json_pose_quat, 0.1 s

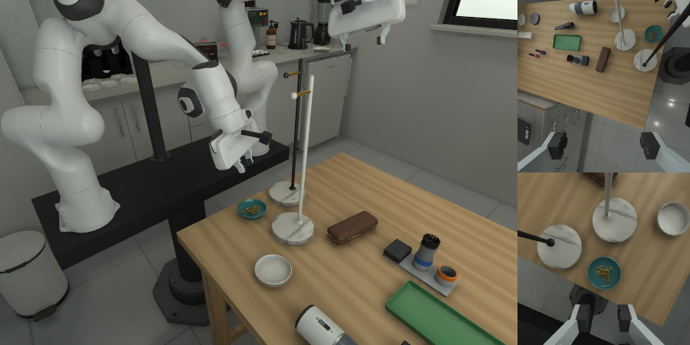R 435 4 168, 33 15 -93, 40 -92 0, 30. L 543 342 461, 32 -29 -90, -95 -13 -29, 80. Camera 1000 -449 603, -63 56 -54, 67 74 -1
{"right": {"position": [0.435, 0.004, 0.168], "rotation": [0.038, -0.962, -0.201, -0.180], "gripper": 0.030}, "left": {"position": [0.543, 0.342, 0.461], "rotation": [0.003, -0.719, 0.659, -0.221], "gripper": 0.080}}

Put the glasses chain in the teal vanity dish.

{"done": true}
